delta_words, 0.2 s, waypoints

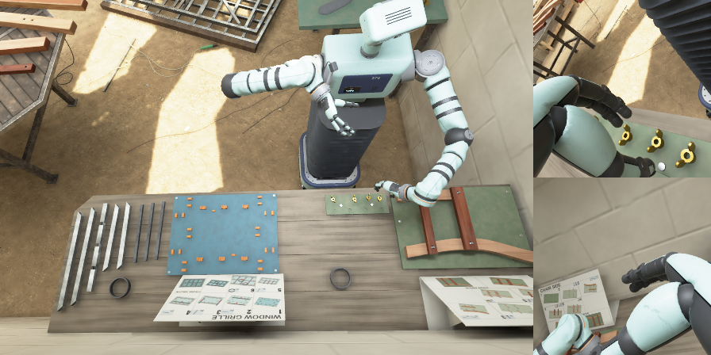R 230 801 496, 91 34 -22, -24 1 -97, 81, tips 13 -10 103, 18 89 104, 3 90 105. L 426 1168 372, 0 100 0, 82 0 -58, 44, tips 13 -11 104, 20 -67 105, 6 -67 105. Base. Camera 2136, -5 93 36, 100 5 0

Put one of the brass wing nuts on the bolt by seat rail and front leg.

R right 7 up 3 away 7 tipaway 0t500500500 L right 5 up 3 away 5 tipaway 0 open 1t500500500i500500500 B493505500
